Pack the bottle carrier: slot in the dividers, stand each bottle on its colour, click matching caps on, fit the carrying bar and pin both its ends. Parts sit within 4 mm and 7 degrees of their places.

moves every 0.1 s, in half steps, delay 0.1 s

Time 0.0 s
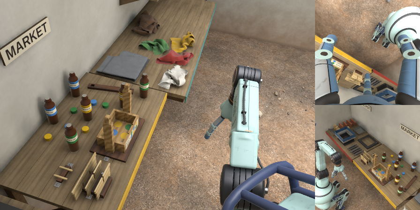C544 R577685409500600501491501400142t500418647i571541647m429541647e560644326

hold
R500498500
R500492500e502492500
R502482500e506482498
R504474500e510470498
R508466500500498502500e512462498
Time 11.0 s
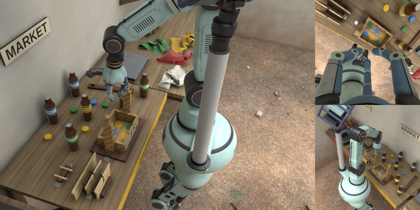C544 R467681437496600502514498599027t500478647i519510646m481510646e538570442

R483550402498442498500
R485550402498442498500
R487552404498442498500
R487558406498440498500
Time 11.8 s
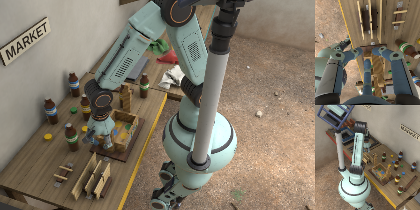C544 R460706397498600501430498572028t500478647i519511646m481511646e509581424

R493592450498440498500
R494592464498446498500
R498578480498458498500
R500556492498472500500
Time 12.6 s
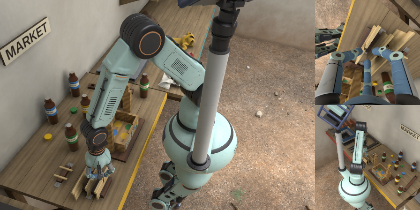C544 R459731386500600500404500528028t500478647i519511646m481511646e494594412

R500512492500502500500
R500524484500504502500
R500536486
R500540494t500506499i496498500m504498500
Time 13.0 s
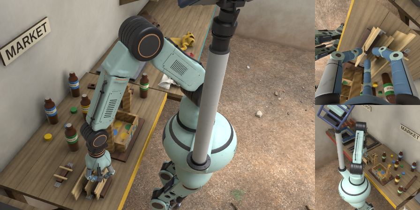C544 R458735384499600500404499529028t500478647i519511646m481511646e492598409

R500538498
R500530500t500506500
R500518500t500504500i496498500m504498500
Rt500504500i496498500m504498500
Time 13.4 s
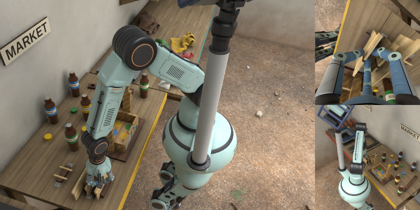C544 R458743383500600500404500529018t500484646i515509646m485509646e489602407

Rt500505500
Rt500505500i496498500m504498500
Rt500499500i496498500m504498500
Ri501500500m504497500
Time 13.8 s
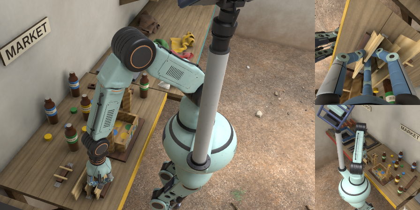C544 R458743383499600500404499529011t500488647i512508647m488507647e489602407

Rt500508497i493495496m507495496
R500496500t500524487i477486482m522486483
R500484500t500529482i470482475m528483475
R500466500i476483478m525482477
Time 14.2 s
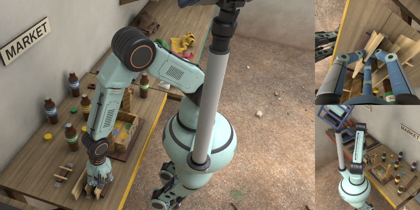C544 R458742383499600500404499529002t500490646i506506644m494506645e489601407

R498448502500506500500i475483477m526482476
R496432504500512500500t500528481i473481475m527481474
R490416512500518500500t500530478i470480470m530479469
R480404522500524500500t500532476i469479467m532479466
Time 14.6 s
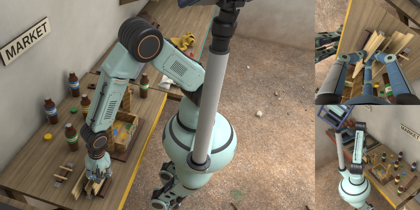C544 R458729384499600500406499535001t500490646i505506643m495506644e497592413

R466410538502528498500t500534473i468478464m534478462
R451428551502532498500t500533474
R439454565502534500500m533477463
R433476575502532500500
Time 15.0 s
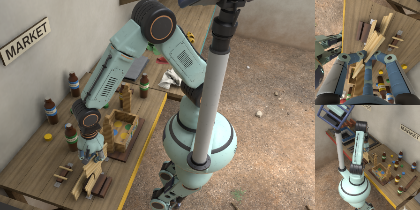C544 R449711394500600500417500555001t500491646i504506643m495506644e501586423

R433490581500532500500
R437494587500532500500
R449496593502534500500
R465496598502536502500
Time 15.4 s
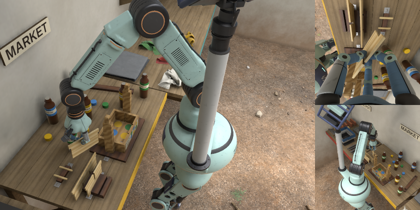C544 R436709413500600500433500574001t500491646i504506643m495506644e496588431

R491496598502536502500
R513496596502536500500
R535500588504536500500
R547504579504536500500
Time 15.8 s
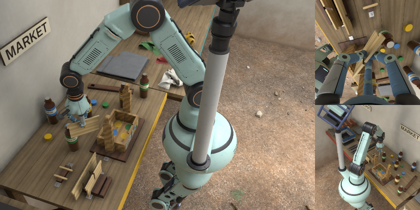C544 R435708434500600500456500590001t500491646i504506643m495506644e498585440

R555508571502536500500
R559512569502538500500
R563514565502536500500
R565516561502536500500
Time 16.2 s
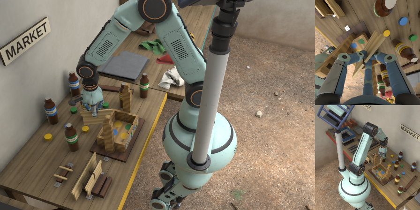C544 R446710448500600501480499598001t500491646i504506643m495506644e503583445

R563520557502536500500
R561522555502536500500
R557530551502536500500
R548534545502534500500i469478465
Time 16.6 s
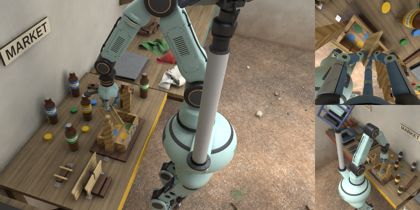C544 R462715462500600502511498599000t500495644i504504642m494503643e508580452

R532538530502528500500t500528477i469481467m533481464
R516534516502518500500t500499503i504501505m499501503
R508520506502508500500
Ri502500504m500500503
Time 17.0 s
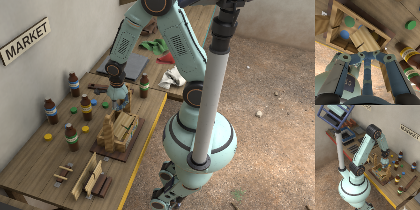C544 R468723468501600503529497596000t500493646i505504644m493504645e505583455

R500500498500500500500t500504500i498498501m503498500
Rt500506497i495496497m506496497
Rt500514492i484490489m516490489
Rt500508496i492495495m508495495
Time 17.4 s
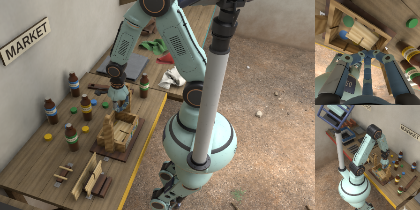C544 R468723468500600503529497596000t500494647i506504646m494504646e504583455

Rt500505498i496497498m505497498
R496500500500496500500
R490502504500488500500t500504498
R484504506500478500500m505497497
R480504506500470502500
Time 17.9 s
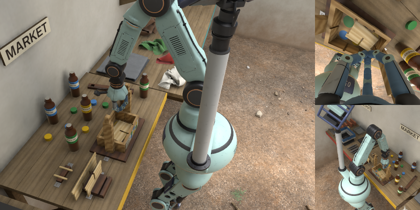C544 R467723468500600503525497597000t500493647i506505647m493504647e504583455

R476504506500466502500
R476504506500464502500
R480506506500462502500
R482506506500462502500
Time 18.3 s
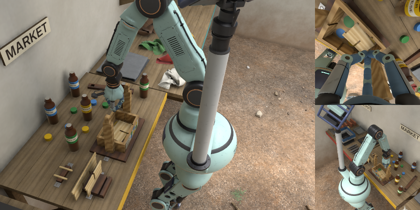C544 R462724470498600503497497600000t500493647i506504647m493504647e501585456

R484504504500462500500
R486504504502462502500i496497497
R486506504502462502500
R488506502502464502500m504498497
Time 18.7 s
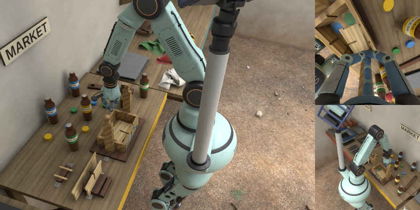C544 R458725471496600503468496595000t500493647i506504647m493504647e499587457

R488506502500464502500
R488506504500462502500
R488508504502462502500
R486510504504462502500
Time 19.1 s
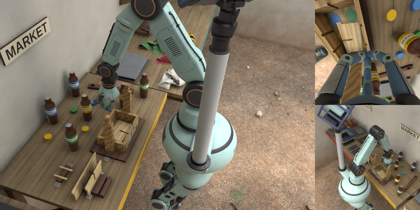C544 R455727472495600502442495582000t500493647i506505646m493505646e497588458

R484512502502464500500i496497498
R484518502502464500500
R486520504502462502500
R490518502502462502500
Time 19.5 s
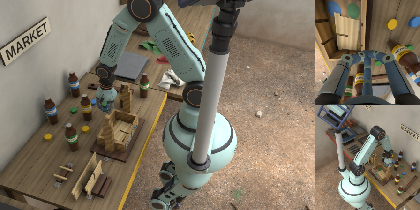C544 R452730472493600503422493562000t500493647i507505647m493505646e494591459

R496516502504464502500
R498514500504464502500
R498510500502468502500
R500508500502476500500
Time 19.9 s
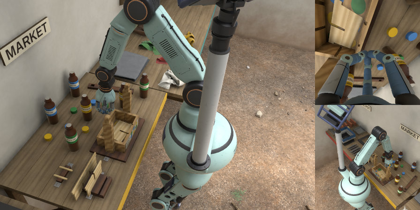C544 R451733473491600503408491537000t500493647i507505647m493505646e492593460

R500506500502484500500
R500502500
hold
hold
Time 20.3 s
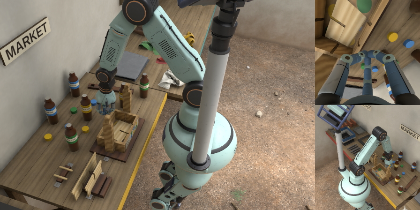C544 R451734473491600503404490528000t500493647i507505647m493505646e491594460

hold
Rt500499500i499499500m501499500
Rt500479506i520511507m480512507
Rt500438503i550529504m448530504
Rt500410487i577544490m428542492
Rt500421476i567538481m430540478
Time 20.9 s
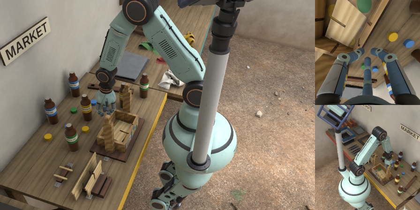C544 R451734473491600503405490528039t500472653i523514653m476514653e491593460

Rt500455478i543524480m454526477
Rt500481486i519510486m476513482
Rt500493493i512507489m490505491
Ri507504493
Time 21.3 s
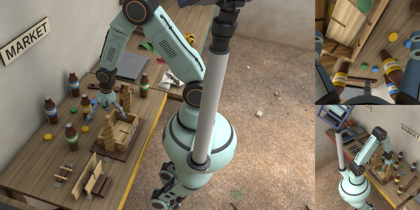C544 R451734473491600503405490528142t500397633i588551636m409553633e491593460

Rt500498497m498501498
Rt500502501i499500500m502499501
R500506500500500504500t500512510i489494508m511494508
R500516500502500508500m511494508
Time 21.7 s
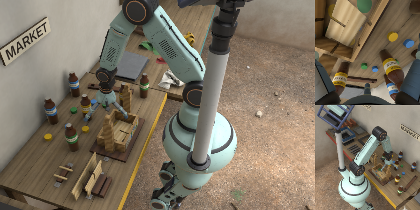C544 R451734473490599503405490528142t500392628i594554630m406554630e491594460

R502524500502500510500t500512510i489494508m511494508
R502528498502500512500t500501500i500499500m501499500
R502528502504500510500t500513506i484491508m516491508
R502524500504500508500t500502501i496497503m504498503
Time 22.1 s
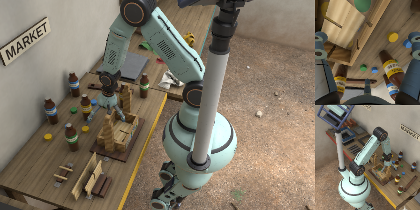C544 R451740473483598505406482528142t500404637i584549637m416548637e488597461

R502520496500500506500t500515507i478487510m521488510
R500520498500500506500t500526508i462478509m537478509
R502524500500500508500t500498499i500500501m500500501
R502522500t500488495i517510493m484509493
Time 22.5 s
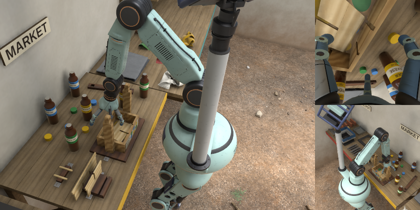C544 R451744473479597507407478528137t500419644i564537647m436537647e486599462

R500512500
Rt500492497
hold
hold
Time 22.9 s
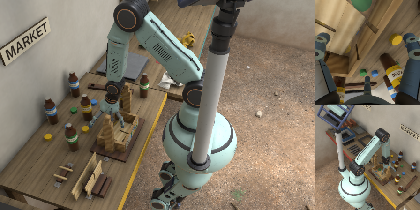C544 R451747473477597507407476528142t500407640i580546641m421546640e484602462

hold
R500502500
R502514502
R502526502502500502500
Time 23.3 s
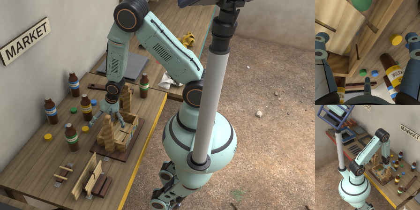C544 R451748473476597507407476528142t500407640i581546640m420546640e483603463

R500526502
R500518500
R496510496
R494508492
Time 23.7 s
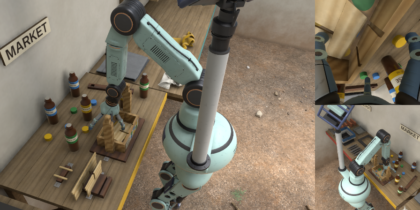C544 R451752473476597507407475528142t500406639i581546640m420546640e481606463

R492506492t500502501
R490504492t500504502
R488504494500500504500
R488504496t500505503
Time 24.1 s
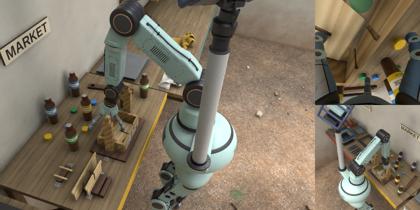C544 R450752471477597507407476527142t500404638i581546640m420546640e480606462

R486504498t500506503
R486504500t500506504
R486504502t500507504
R488502504t500508504
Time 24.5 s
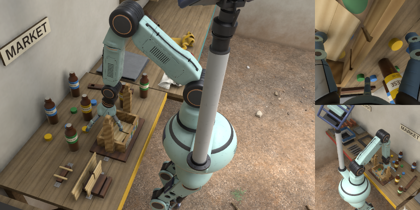C544 R447752471478597506407477527142t500404638i581546640m420546640e479607462

R490498504t500508504
R494494502t500508504
R502488498
R512486496
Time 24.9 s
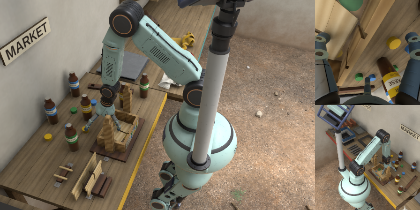C544 R446751471477597507407476527142t500411642i581546640m420546640e480606461

R524490494t500497499
R530496492t500495498
R536498490t500495497
R542500488
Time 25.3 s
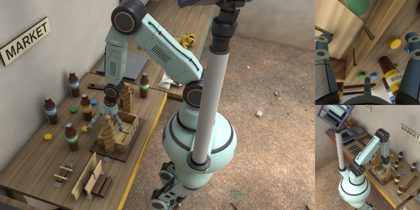C544 R451749470476597507407475527142t500409641i581546640m420546640e482603461

R536504490t500499499
R524508494
R512514498
R506518500
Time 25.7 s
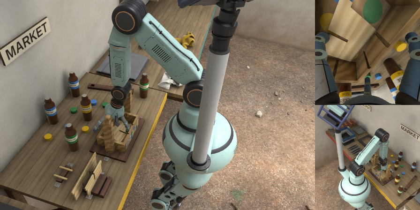C544 R457750468475597507407474527142t500407640i581546640m420546640e482603461

R500512500
hold
hold
R494492502
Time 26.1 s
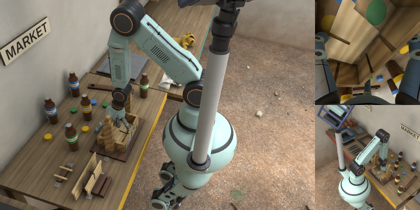C544 R458752468476597507407475528142t500406639i581546640m420546640e480605462

R486482504t500502501
R476484506t500501501
R470494510
R468500512
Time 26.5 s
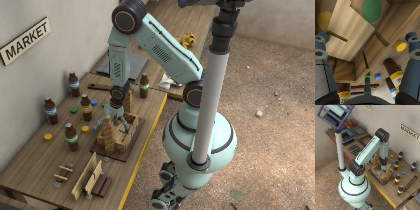C544 R454750469476597507407475527142t500407640i581546640m420546640e482604461

R470504510
R480510506
R490516502
R496514498
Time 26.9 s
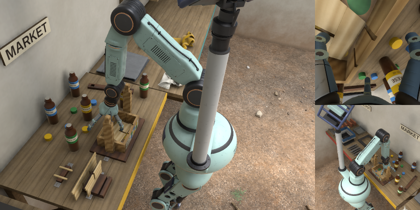C544 R449751471476597507407475527142t500407640i581546640m420546640e480606462

R498510494
R498508490t500501500
R498506490
R498506490t500503501
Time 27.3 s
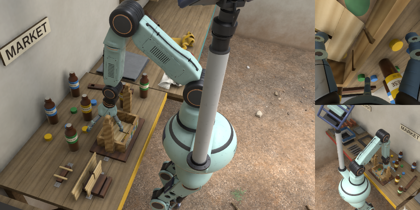C544 R449752470478597506407477527142t500405639i581546640m420546640e479606461

R496506488
R496504486t500504503
R496504488t500505503
R494504492t500505503
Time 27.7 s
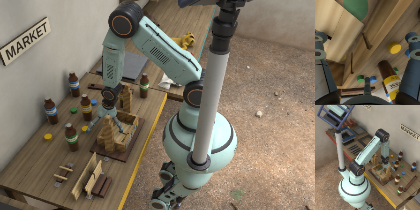C544 R448752467478597506406477527142t500404638i581546640m420546640e479606459

R492504496t500506503
R490504500
R490504502t500507504
R490504506
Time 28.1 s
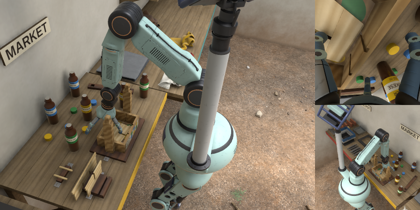C544 R447752467478597506407477527142t500404638i581546640m420546640e479607459

R490504508t500509505
R490504508
R490504508t500510505
R492500506
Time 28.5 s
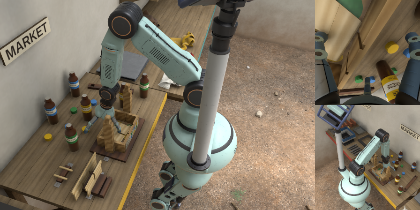C544 R446752468478597506407477528142t500405639i581546640m420546640e479607459

R496494506t500510505
R506488502
R516486498
R526490496t500496498
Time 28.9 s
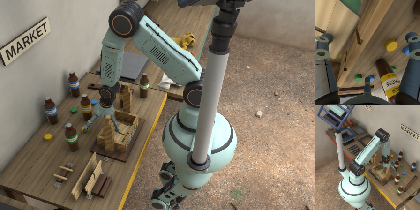C544 R446750469476597507407476528142t500414644i581546640m420546640e480605460

R532496498t500493497
R540498496
R544500496t500496498
R536506496
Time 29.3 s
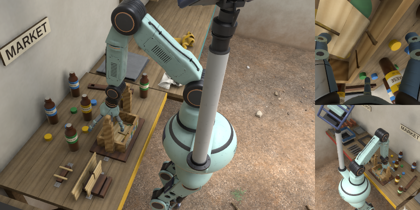C544 R454749468476597507407475528142t500408641i581546640m420546640e482603460

R524510498
R512508500
hold
hold
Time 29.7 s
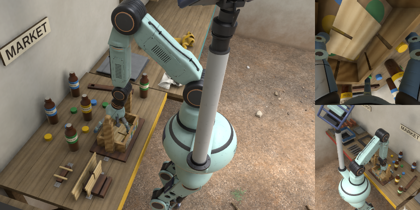C544 R458751468476597507407475527142t500407640i581546640m420546640e481604461

hold
R500502494t500497498i502502498m497502498
R502504488
R502508490i502501498
R500512494t500499499
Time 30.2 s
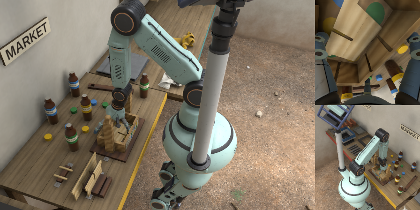C544 R458751467476597507407475528142t500405639i582548639m418547639e481604460

R498512500
R498508504
R496504506
R494502508
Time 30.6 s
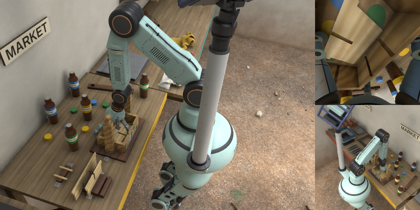C544 R458753466476597507407475528142t500403637i583548638m417548638e479607461

R494502510
R494502510t500502501
R494502510
R494502510
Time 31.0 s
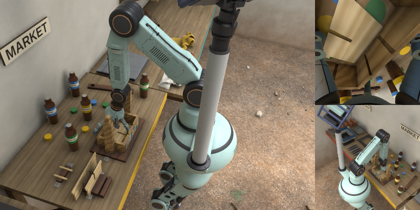C544 R457754468476597507407475528142t500402637i583548638m417548638e479607462

R494502506t500503502
R494500504
R494500502t500504502
hold
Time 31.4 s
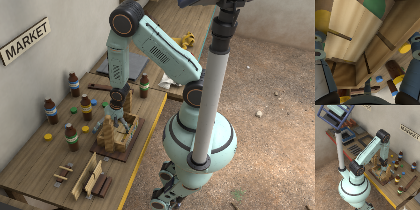C544 R456754470477597507407476528142t500403637i583548638m417548638e480607462

hold
hold
Rt500503502
hold
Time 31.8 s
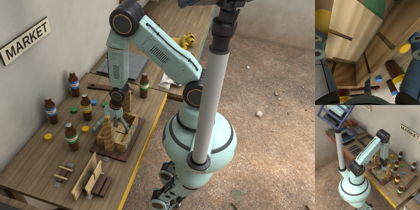C544 R456753470477597507407476527142t500404638i583548638m417548638e480607462

hold
R496502502
R494500502
R494496502
R496492500
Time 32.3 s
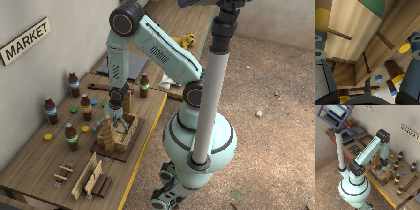C544 R455753470476597507407475528142t500403637i583548638m417548638e480607462

R496490500t500504502
R496490502
R496490502
R496490500t500505503
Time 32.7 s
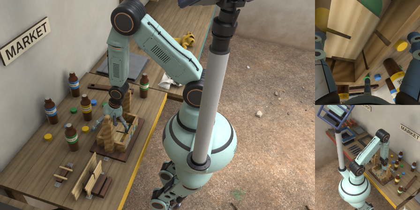C544 R455751470476597507407475527142t500403637i583548638m417548638e481605462

R496488500t500506503
R494486502
R492486502
R492488502t500506503
